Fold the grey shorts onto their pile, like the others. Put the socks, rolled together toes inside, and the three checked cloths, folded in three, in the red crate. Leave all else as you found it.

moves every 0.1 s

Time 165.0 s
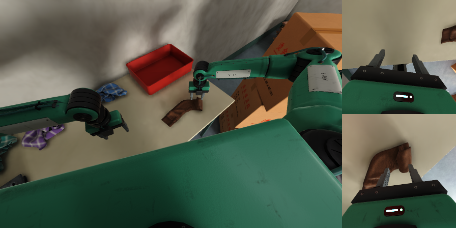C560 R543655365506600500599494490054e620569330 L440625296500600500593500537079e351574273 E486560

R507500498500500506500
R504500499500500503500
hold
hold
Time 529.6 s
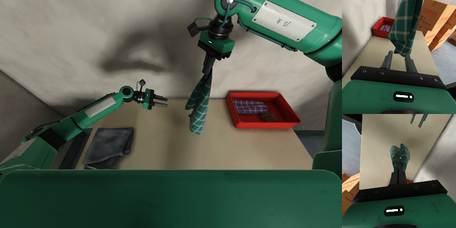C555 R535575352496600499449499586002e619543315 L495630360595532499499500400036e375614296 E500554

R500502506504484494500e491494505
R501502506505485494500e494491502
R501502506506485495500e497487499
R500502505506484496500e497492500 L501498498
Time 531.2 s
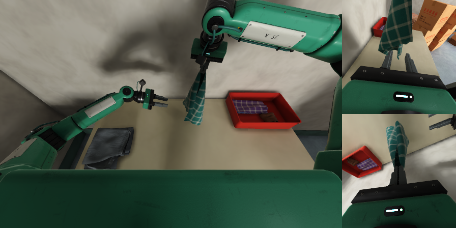C555 R535580361509595528404500529002e617538315 L495630360595532499499500400036e375614296 E500554

hold
hold
hold
hold
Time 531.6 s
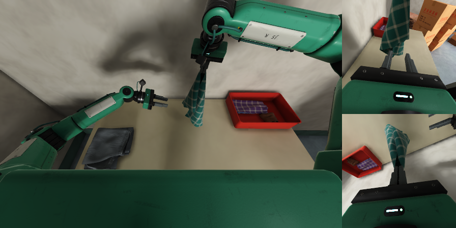C555 R535580361509595528404500529002e617538315 L495630360595532499499500400036e375614296 E500554

hold
hold
hold
hold
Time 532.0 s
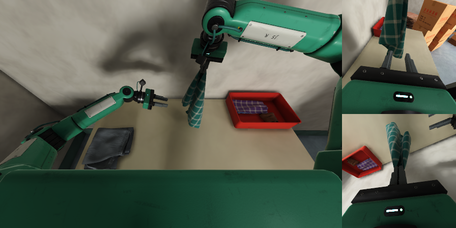C555 R535580361509595528404500529002e617538315 L495630360595532499499500400036e375614296 E500554

hold
hold
hold
hold
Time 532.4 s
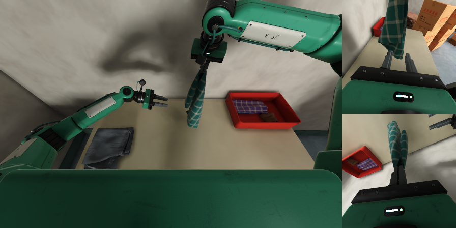C555 R535580361509595528404500529002e617538315 L495630360595532499499500400036e375614296 E500554

hold
hold
hold
hold
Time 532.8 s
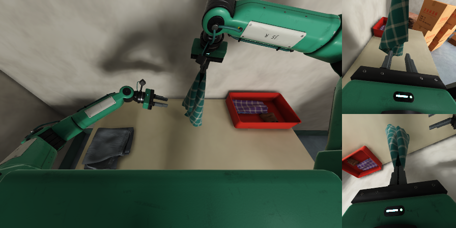C555 R535580361509595528404500529002e617538315 L495630360595532499499500400036e375614296 E500554

hold
hold
hold
hold
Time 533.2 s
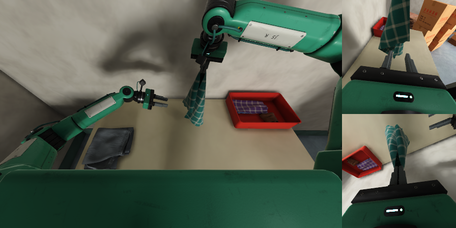C555 R535580361509595528404500529002e617538315 L495630360595532499499500400036e375614296 E500554

hold
hold
hold
hold
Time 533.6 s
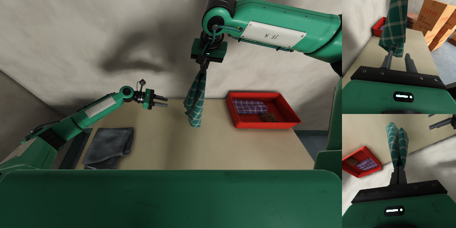C555 R535580361509595528404500529002e617538315 L495630360595532499499500400036e375614296 E500554

hold
hold
hold
hold
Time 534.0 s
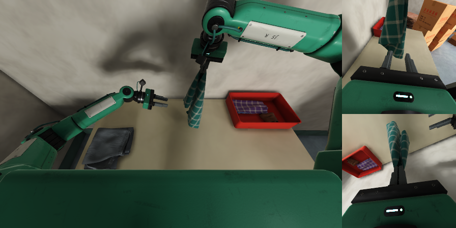C555 R535580361509595528404500529002e617538315 L495630360595532499499500400036e375614296 E500554

hold
hold
hold
hold
